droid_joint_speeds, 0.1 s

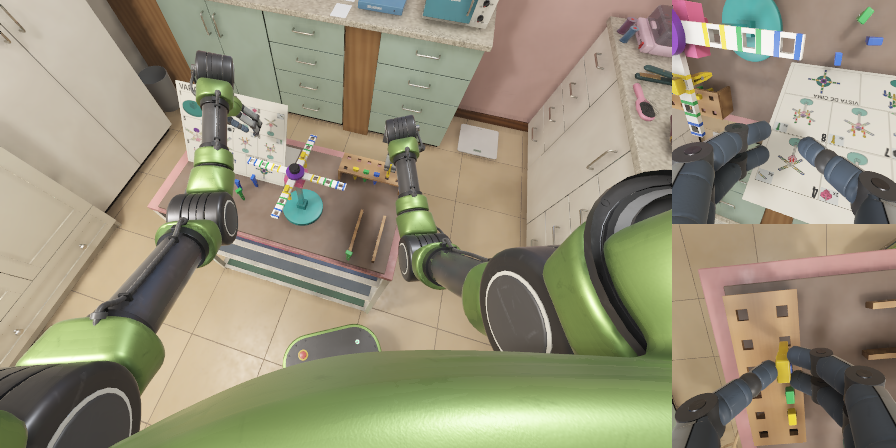R joints 9 21 79 -15 -63 -157, 651 -335 152, 0 0 -100, -87 50 1, 7, tips 0 -13 145, 12 11 146, -12 11 147. L joints -9 47 59 -19 -85 -108, 771 103 296, 8 -35 -93, 50 82 -26, 23, tips 0 21 146, 12 -19 147, -12 -19 147. Torso joints 750. Base. Camera 97 -14 934, 43 -10 -90, -22 -98 0

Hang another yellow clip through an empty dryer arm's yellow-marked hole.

[-0.26, -0.09, 0.45, -0.12, -0.42, 0.17, 1.00, 0.000, 0.000, 0.000, 0.000, 0.000, 0.000, 0.000, 0.000, 0.000, 0.00, 0.00, 0.00, 0.00, 0.00, 0.00, 0.82, 0.000, 0.000, 0.000, 0.000, 0.000, 0.000, 0.000, 0.000, 0.000, 0.001, 0.000, 0.000, 0.00]
